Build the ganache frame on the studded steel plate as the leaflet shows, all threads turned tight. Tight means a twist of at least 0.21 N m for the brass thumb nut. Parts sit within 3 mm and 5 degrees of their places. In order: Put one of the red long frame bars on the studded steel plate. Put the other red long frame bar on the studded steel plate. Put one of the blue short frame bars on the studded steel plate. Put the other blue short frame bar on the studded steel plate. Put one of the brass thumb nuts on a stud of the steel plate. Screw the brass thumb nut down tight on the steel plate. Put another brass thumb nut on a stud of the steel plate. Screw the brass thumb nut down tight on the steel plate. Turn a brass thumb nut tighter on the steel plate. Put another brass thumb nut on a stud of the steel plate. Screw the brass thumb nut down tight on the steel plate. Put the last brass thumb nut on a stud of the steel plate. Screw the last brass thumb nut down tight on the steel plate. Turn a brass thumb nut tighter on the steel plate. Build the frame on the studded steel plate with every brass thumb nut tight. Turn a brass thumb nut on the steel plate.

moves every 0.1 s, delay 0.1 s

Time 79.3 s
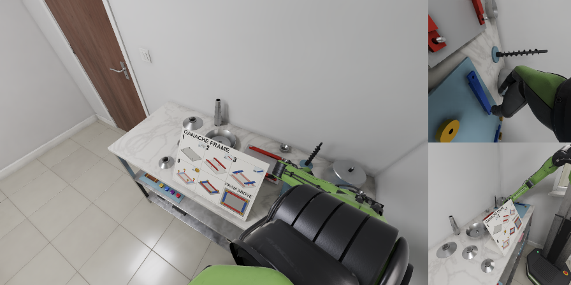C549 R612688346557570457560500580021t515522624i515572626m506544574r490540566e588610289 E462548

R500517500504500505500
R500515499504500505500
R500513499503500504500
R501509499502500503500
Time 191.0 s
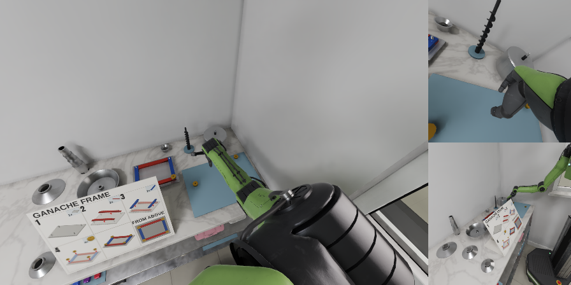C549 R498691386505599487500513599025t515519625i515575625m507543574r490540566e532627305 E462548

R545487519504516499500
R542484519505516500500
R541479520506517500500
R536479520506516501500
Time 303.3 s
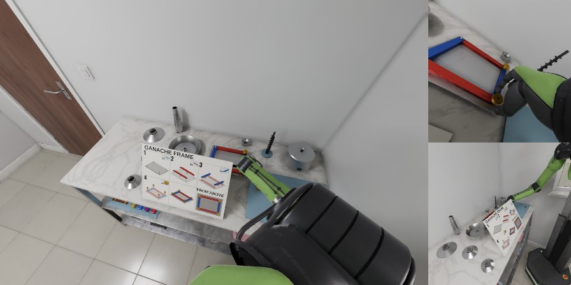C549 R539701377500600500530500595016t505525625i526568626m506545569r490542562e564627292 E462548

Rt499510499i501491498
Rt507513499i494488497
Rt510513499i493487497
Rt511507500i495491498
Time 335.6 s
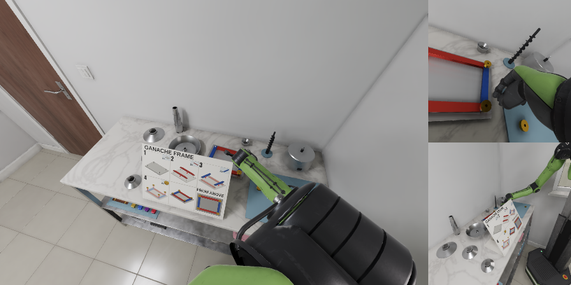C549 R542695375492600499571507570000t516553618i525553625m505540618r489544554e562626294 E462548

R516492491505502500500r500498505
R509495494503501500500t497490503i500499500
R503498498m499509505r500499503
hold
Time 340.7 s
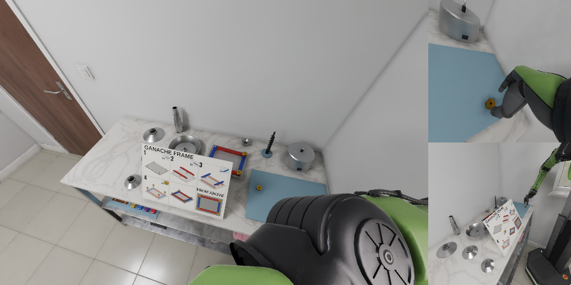C549 R607695311500600500587500550026t515519625i515575625m506543575r490541566e610583270 E462548

R499514500500503500500
R499516500500504500500
R499514500500503500500
R500512500500503500500
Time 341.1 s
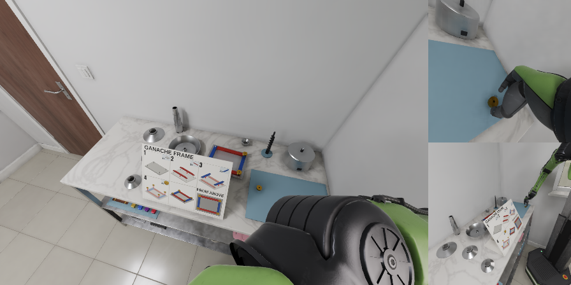C549 R607699311500600500588500547026t515519625i515575625m506543575r490541566e608590266 E462548

R500510500
R500507500500502500500
R500505500
R500502500
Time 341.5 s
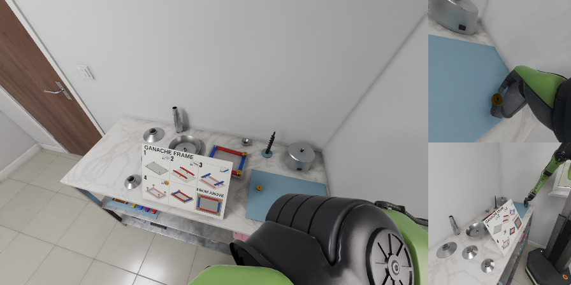C549 R607704311500600500590500544026t515519625i515575625m506543575r490541566e605595264 E462548

hold
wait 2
Rt500506500i500495500
hold
Rt500506500i500495500
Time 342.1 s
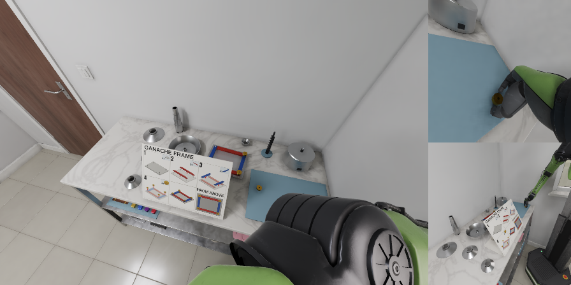C549 R607705311500600500590500543024t515519625i515575625m506543575r490541566e605596263 E462548

Rt500505500i500495500
Rt500505500i500495500
Rt500505500i500495500
Rt500501500i500494500
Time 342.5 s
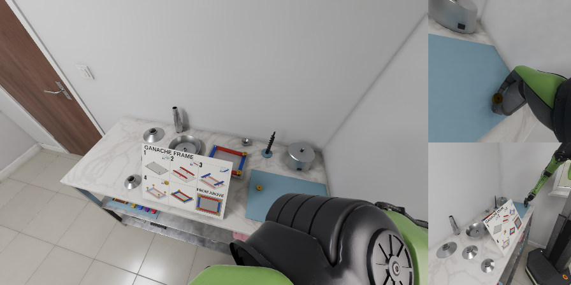C549 R607705311500600500590500543014t515527625i515568626m506543575r490541566e605596263 E462548

Rt500504499i500496499m500500499
Rt500509497i501491497m500500498r500500498
Rt501515496i502488496m500500497r500500497
Rm500500497
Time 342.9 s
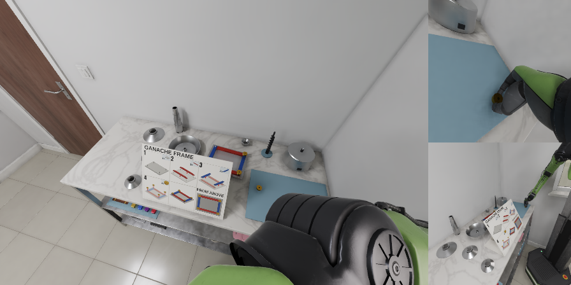C549 R607705311500600500590500543012t515528624i515566625m506543573r490541565e605596263 E462548

Ri502488497m500500497r500500497
Rm500500497r500500497
Rm500500497
Rm500500497r500501497
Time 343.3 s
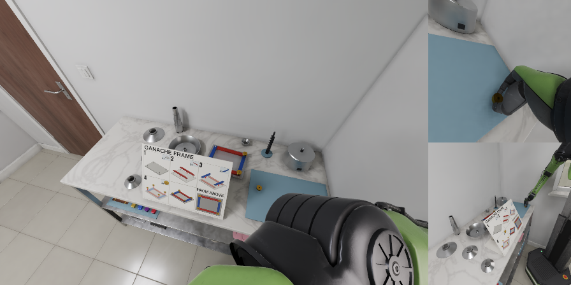C549 R607705311500600500590500543011t515529624i516566625m506543569r490541561e605596263 E462548

R498495503500498501500
R495487507501495502500m500500497r500501497
R489483513502491505500
R481485520502488508500m500500497r500501498
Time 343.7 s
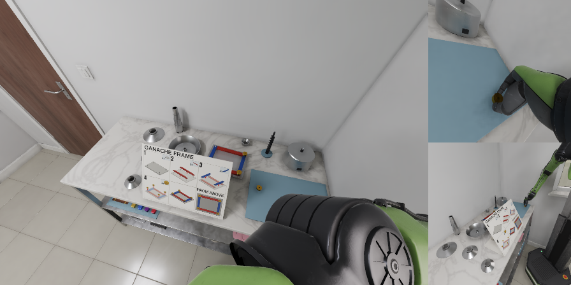C549 R606701313497600501588502548011t515529624i516566625m506543566r490542558e606593265 E462548

R475489523501486510500
R471490523500485510500
R468490523501484510500t503513497m500501499r500501499
R464490525501484510500
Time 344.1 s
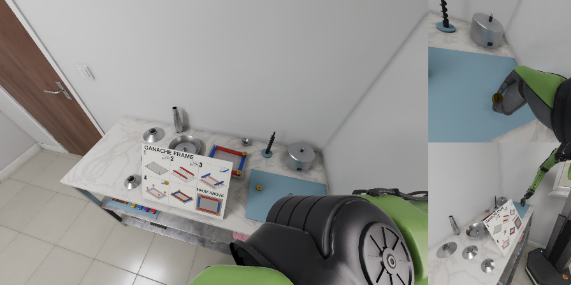C549 R594696323483599500574513566011t515529624i516566625m506543564r490543556e609585274 E462548

R462490527502485510500
R461489529503485510500
R461489530504485510500
R462488529505485509500
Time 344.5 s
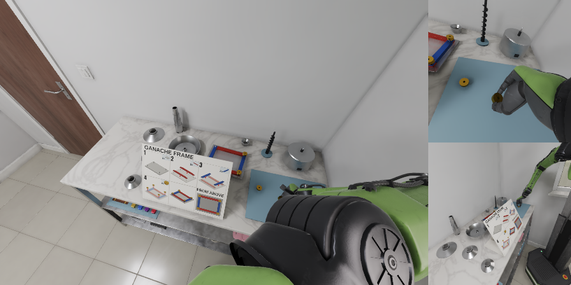C549 R577691334469595498555520581011t516529625i516566625m506544563r490543556e608581283 E462548

R463487528505485509500
R464485526505484509500
R465483525506485509500
R465482525507485508500
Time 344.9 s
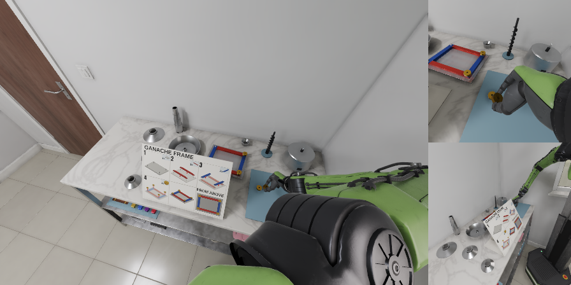C549 R561685346457590496532519593011t516529625i516566625m506544563r490543556e606581289 E462548

R466480523507485508500
R467478521507485508500
R469476520508485507500
R470475520508485507500
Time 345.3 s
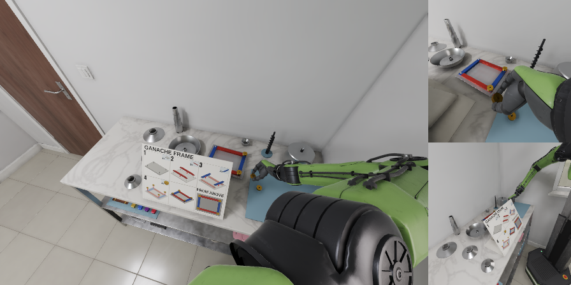C549 R546676355448585494508512599011t516529625i516566625m506544563r490543556e604581294 E462548

R471473519508485507500
R471471518508485506500
R473469516508485505500
R474468515509484504500
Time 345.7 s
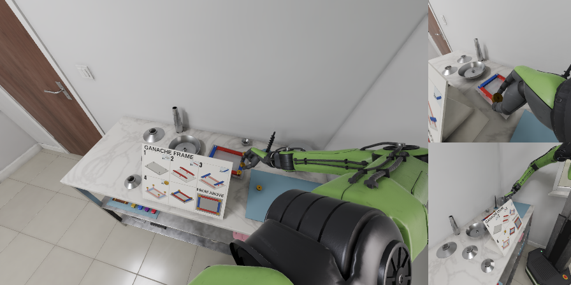C549 R533663363442581491484500599011t516529625i516566625m506544563r490543556e602579300 E462548

R476468512509484504500
R476470507508484504500
R477472502508484503500
R477473499508484503500
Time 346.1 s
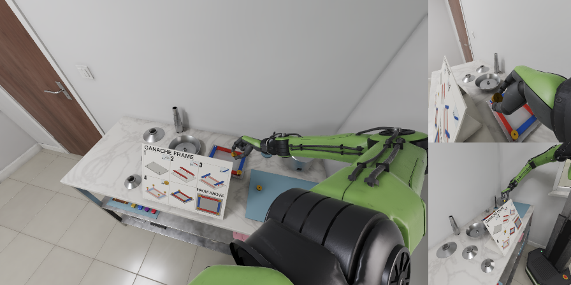C549 R522650367441579487462486591011t516529625i516566625m506544563r490543556e599574307 E462548

R478473497508484503500
R479475494508484503500
R481475493508484503500
R482476492509484503500
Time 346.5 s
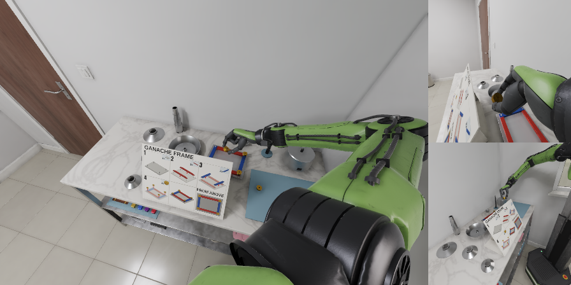C549 R513639365441579483442474577011t516529625i516566625m506544563r490543556e597569311 E462548

R484478491508486503500
R487481491507488503500
R490485492505490503500
R493489494504493502500
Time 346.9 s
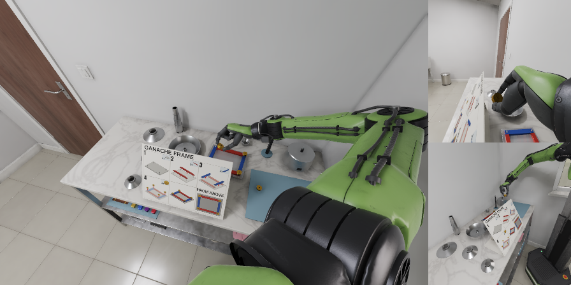C549 R507630362442579480429463560011t516529625i516566625m506544563r490543556e596565314 E462548

R496494497502496501500
hold
R500499500
hold
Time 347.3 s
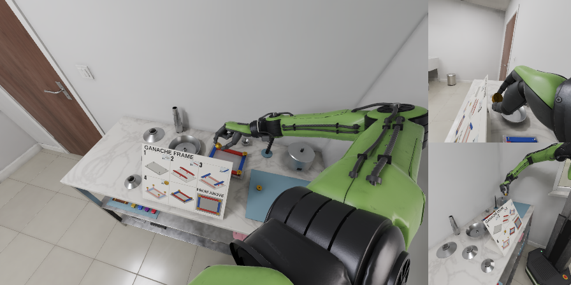C549 R506628361442579479427461555011t516529625i516566625m506544563r490543556e595564315 E462548

hold
B499500503
B495500512
B491500526
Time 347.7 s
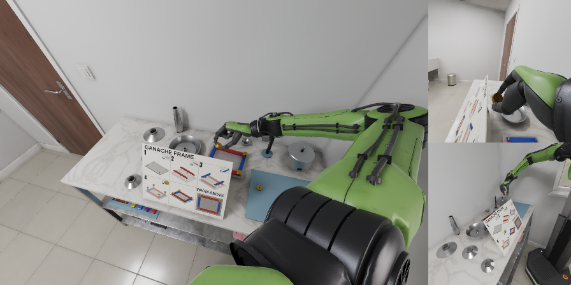C549 R506628361442579479427461556011t516529625i516566625m506544563r490543556e595563315 E462548

R499499498 B486499540
B482499552
B478499561
B475498568
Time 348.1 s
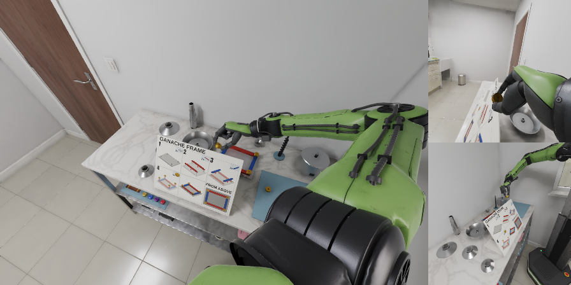C549 R505628360442579479427461556011t516529625i516566625m506544563r490543556e597564314 E462548

R500499499 B474498574
B473498574
R499500500501500500500 B474498572
R500500500 B475498570
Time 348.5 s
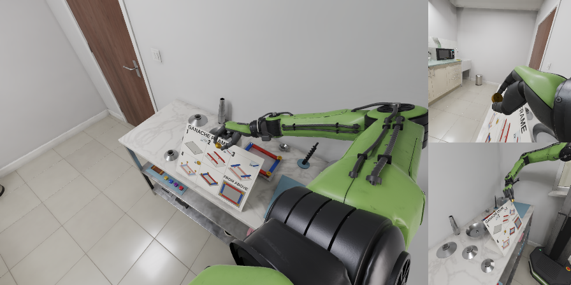C549 R505628360442579479427461555011t516529625i516566625m506544563r490543556e597563314 E462548

R500500500500500500500 B477498564
B480499555
B484499543
R501500500 B489499532
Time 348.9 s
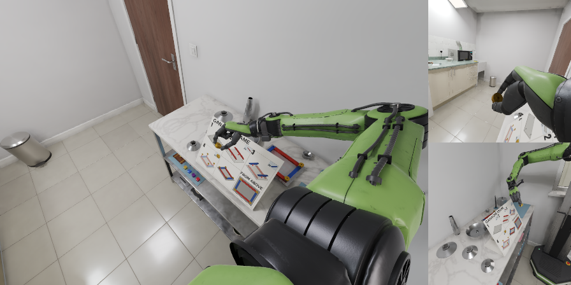C549 R505628361442579479427460555011t516529625i516566625m506544563r490543556e596563315 E462548

B494500519
R500501501 B500500507
R500501502 B512500503
B527500505
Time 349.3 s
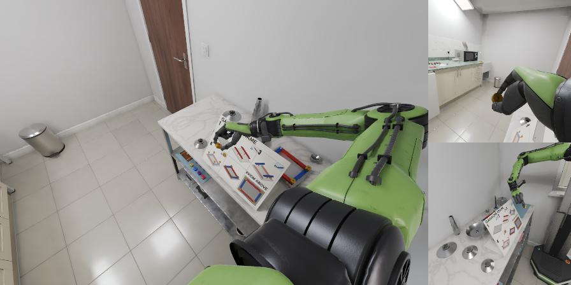C549 R505628361442579479427460555011t516529625i516566625m506544563r490543556e595564315 E462548

B541500509
R495502505 B551500512
B556501513
B556501512
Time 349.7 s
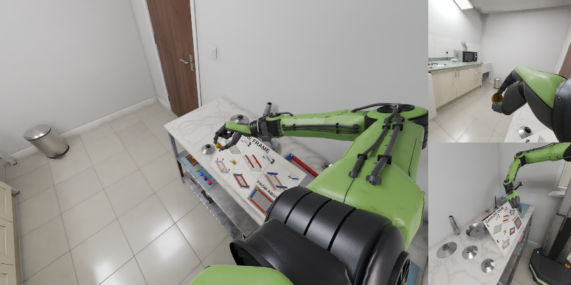C549 R506628361442579479427460555011t516529625i516566625m506544563r490543556e597564312 E462548

B551500509
B541500506
B527500506
B511500503
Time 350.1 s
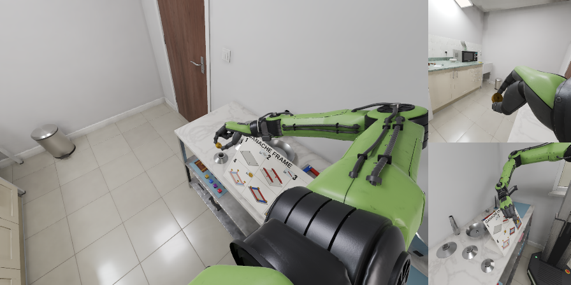C549 R506628360442579479426461555011t516529625i516566625m506544563r490543556e597563313 E462548

B503500494
B504500482
B509500469
R500501502 B514500459
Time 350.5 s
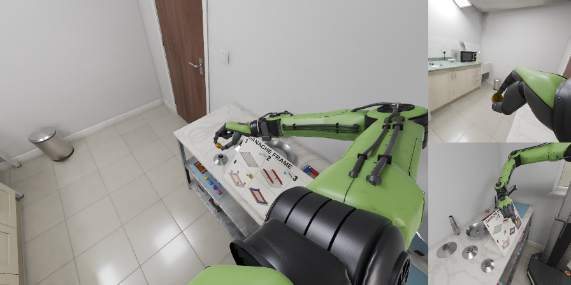C549 R505627361442579479427460555011t516529625i516566625m506544563r490543556e594564317 E462548

B517499450
B520499441
R501500499 B523499435
B525499429
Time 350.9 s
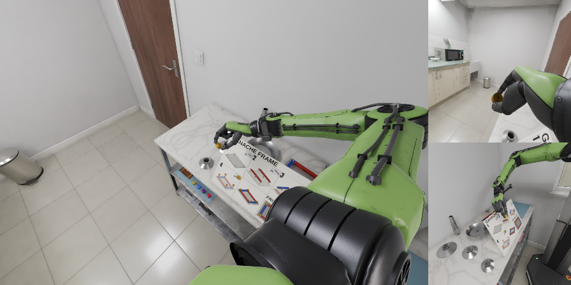C549 R506628361442579479427461555011t516529625i516566625m506544563r490543556e594564316 E462548

B525498424
B526498421
R500500501 B527498423
B527498425
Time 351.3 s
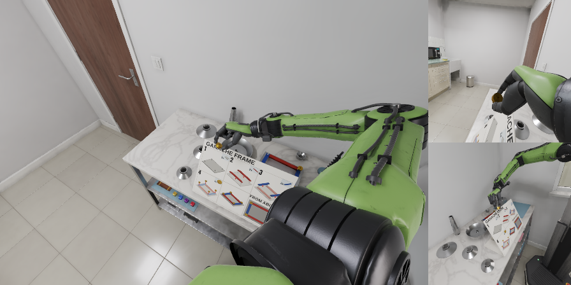C549 R506628361442579479427460555011t516529625i516566625m506544563r490543556e593564316 E462548

B525498427
B523498431
B521499438
B519499447
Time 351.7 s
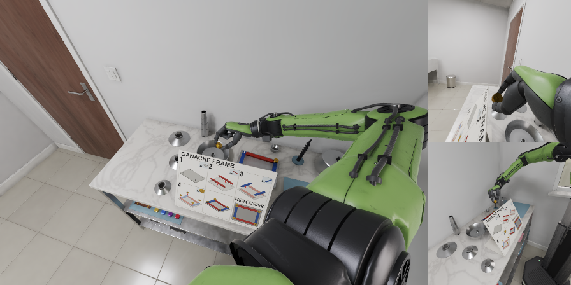C549 R506628361442579479427460555011t516529625i516566625m506544563r490543556e594564316 E462548

R499499499 B515499456
B511499466
R499499499 B508499477
R499499498 B504500488
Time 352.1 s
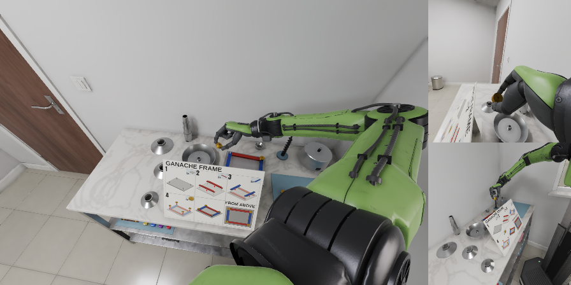C549 R506628361442579479427460555011t516529625i516566625m506544563r490543556e595564315 E462548

hold
hold
hold
hold
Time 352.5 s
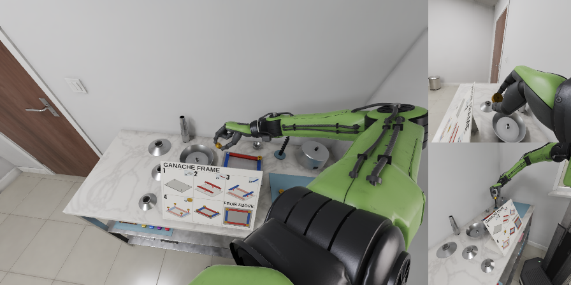C549 R506628361442579479427460555011t516529625i516566625m506544563r490543556e595564315 E462548

hold
R501494502502496499500
R503488505504492498500
R504483507506489496500
R505480508508486495500
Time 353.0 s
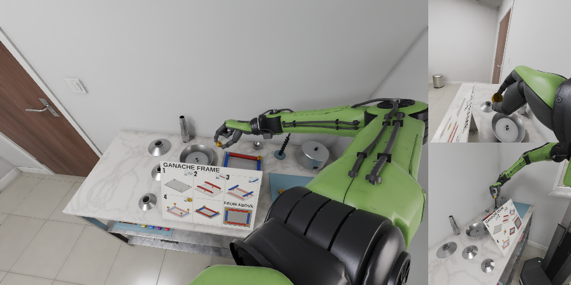C549 R506625362444580478423460550011t516529625i516566625m506544563r490543556e594560317 E462548

R505479507509484495500
R505480505508484495500
R505481504508485494500
R504482503508485494500
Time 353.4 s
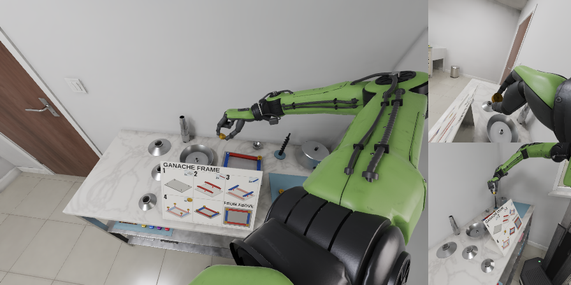C549 R509617365456587478412461526011t516529625i516566625m506544563r490543556e589548322 E462548

R503483502508484494500
R503484502508484494500
R503486503508484494500
R504488504508485494500
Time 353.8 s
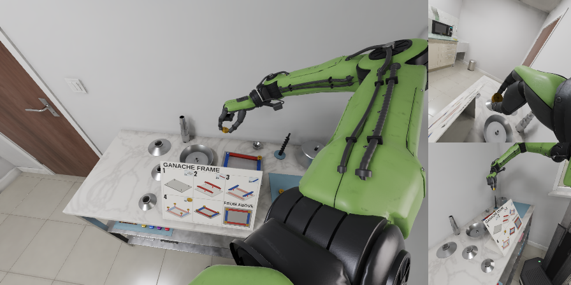C549 R511610366469593480405468500011t516529625i516566625m506544563r490543556e581537327 E462548

R505489505508485494500
R505490506508484494500
R504490506507484494500t500513496m500501499
R502490507507484494500
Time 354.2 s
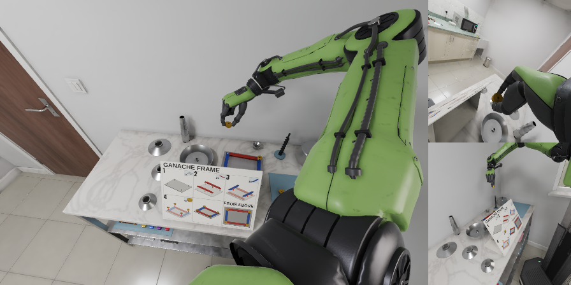C549 R514606369481597485406478474011t516529625i516566625m506544563r490543556e572529330 E462548

R501490508507484495500
R500490508506484495500
R499490508506483495500
R498491508505483495500
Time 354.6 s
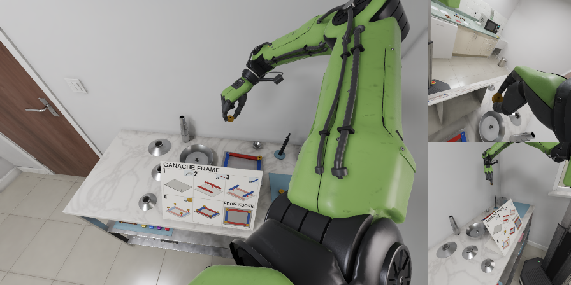C549 R515601372491599492414489451012t515529624i516566625m506545562r490543556e561523333 E462548

R496492507504485496500t503512497
R495493505503488497500
R496495504502491498500
R498496502502494499500
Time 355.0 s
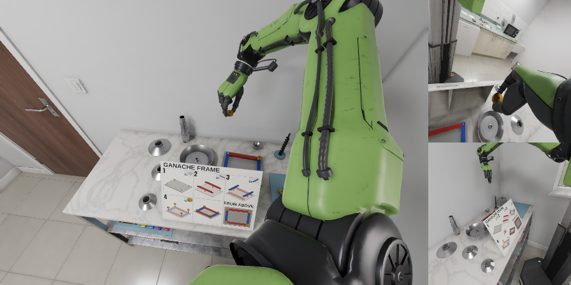C549 R514598375498600498427497432012t516529624i516566625m506545562r490543556e550520335 E462548

R499498501
hold
hold
hold
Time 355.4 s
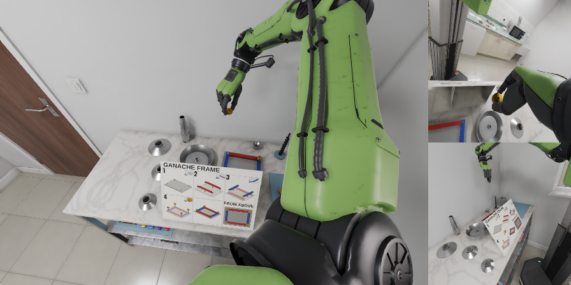C549 R513597376499600499430499428012t516529624i516566625m506545562r490543556e548519336 E462548

hold
R500503499e499503500
R500506499e499507500
R500510500e499511500
R500512500e499514500
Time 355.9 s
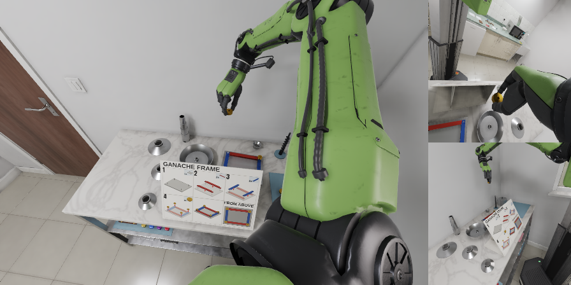C549 R514597376499600499430499428012t516529624i516566625m506545562r490543556e548519336 E462548

R500515500e499516500
R500519500e499519500
R500522500e499521501
R500525500e499522501
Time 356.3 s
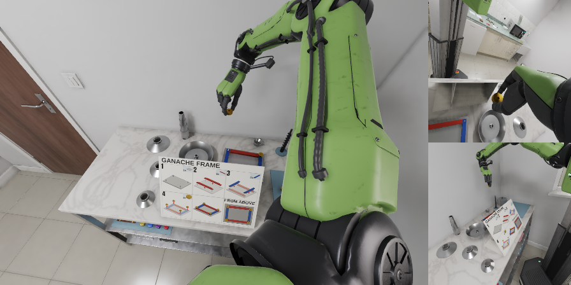C549 R514598376499600499430499428012t516529624i516566625m506545562r490543556e548518336 E462548

R499524500e499522501
R499522500e499522500
R499521500e499522500
R500522500e499522500
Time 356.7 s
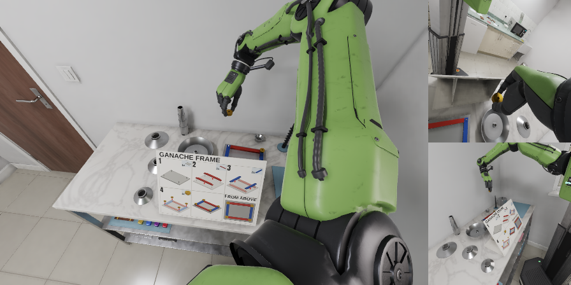C549 R514599376500600499430499428012t516529624i516566625m506545562r490543556e548518336 E462548

R500522500e499522500
R500523500e499522500
R500523500e499522500
R499521500e499521500
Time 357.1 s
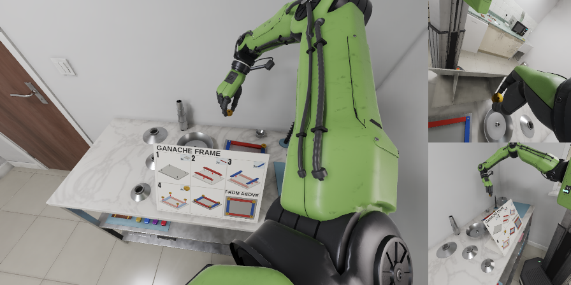C549 R514599376500600499430499428012t516529624i516566625m506545562r490543556e548519336 E462548

R499522500e499522500
R499521499e499522500
R500521500e500522500
R500522500e499522500
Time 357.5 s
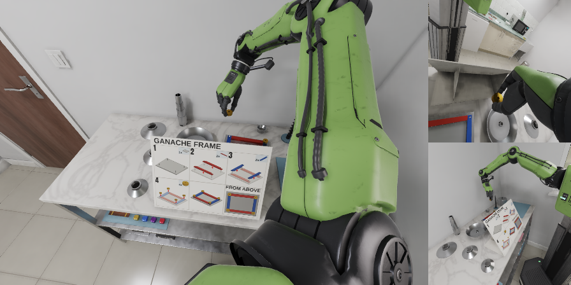C549 R513598376500600499430499428012t516529624i516566625m506545562r490543556e548518336 E462548

R500523500e499522501
R500522500e499522500
R500522500e499522500
R499522500e499522500
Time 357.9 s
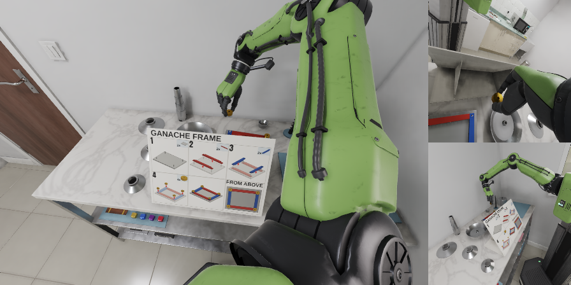C549 R514599376500600499430499428012t516529624i516566625m506545562r490543556e548519336 E462548

R499521500e499522500
R500521500e499522500
R500522500e499522500
R500523500e499522500
